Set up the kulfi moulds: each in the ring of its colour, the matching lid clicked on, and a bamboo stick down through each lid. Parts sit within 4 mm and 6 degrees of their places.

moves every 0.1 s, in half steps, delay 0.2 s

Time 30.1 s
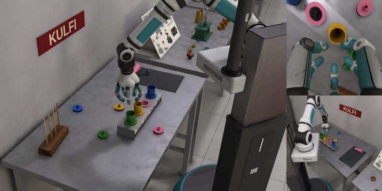C533 R491745615509599506441510420049t500467646i532490646m519526646r481526646l468490646e557612621

R514500612489492509500
R514500612489490509500
R514502612491490509500
R513504610491492509500
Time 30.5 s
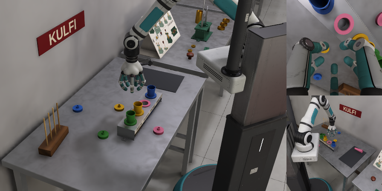C533 R493745639502600497446499416049t500467646i531490646m519526646r481526646l469490646e560607636

R513506610490492511500
R514506612490490511500
R514506612491490510500
R513506610491492510500
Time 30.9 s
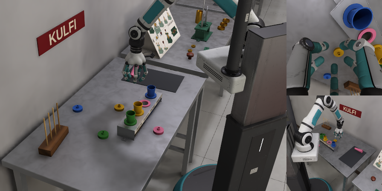C533 R495747663496599489452488413049t500467646i531490646m519526646r481526646l469490646e562607650

R515508607491492510500
R515510609490490511500
R513510610490490511500
R513510610491492510500
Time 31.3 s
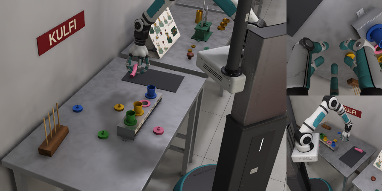C533 R497749686489598481459479411049t500467646i531490646m519526646r481526646l469490646e565610665

R513512608491492510500
R513514608491492510500
R513514610492492512500
R513516610490492513500
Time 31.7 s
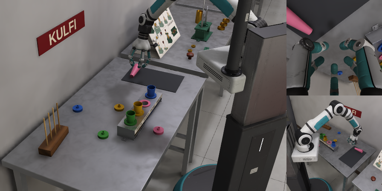C533 R499751710484595473467469411049t500467646i531490646m519526646r481526646l469490646e567619680

R515518607490492513500
R514522605492492512500
R511524600492492512500
R507528586494494511500
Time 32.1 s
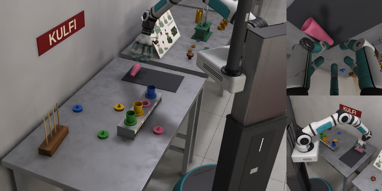C533 R502755733477591465476460412049t500467646i531490646m519526646r481526646l469490646e571634694

R506530567495496509500
R504520538498498505500
hold
R503496501501500502500
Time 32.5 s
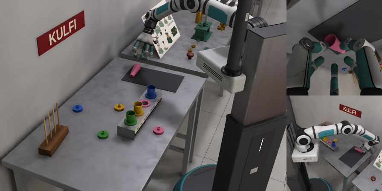C533 R503762750473587459483454413049t500467646i531490646m519526646r481526646l469490646e574656704

hold
hold
hold
hold
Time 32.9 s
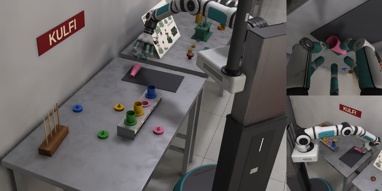C533 R503762751473587459483454413049t500467646i531490646m519526646r481526646l469490646e575659705

R503496497
R502496495
hold
hold
hold
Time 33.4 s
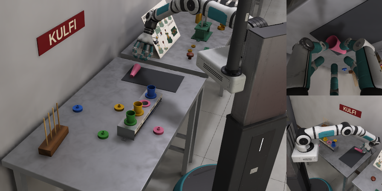C533 R503762750473587459483454413049t500467646i531490646m519526646r481526646l469490646e574658705

R494522481
R486546463t500501500i499500500m499499500r501499500l501500500
R484548459t500505500i496502500m497496500r503496500l504502500
R488532473t500508500i492503500m495494500r505493500l507503500
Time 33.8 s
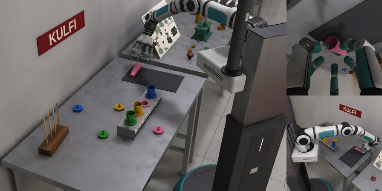C533 R501765748473587459483454413049t500467646i531490646m519526646r481526646l469490646e574659704

R495516485t500510500i490503500m494492500r506491500l510503500
Rt500511500i489503500m494491500r507491500l511503500
Rt500511500i489503500m493490500r507490500
Rt500511500i500500499m493490500r506491500l499499499
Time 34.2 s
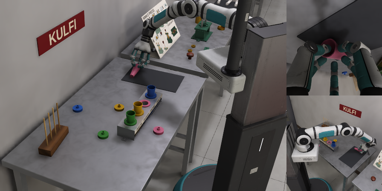C533 R499772743473587459483454413028t500479647i523493647m513518647r488517647l476493647e571662703

Rt500502498i491502495m497496496r503495496l509502495
R501496497t500506494i482505489m493491491r507490490l520505490
R505476491t500514488i473508482m489484483r513482482l528508483
R508446483t500516488i470508480m489484485r513482483l530508481
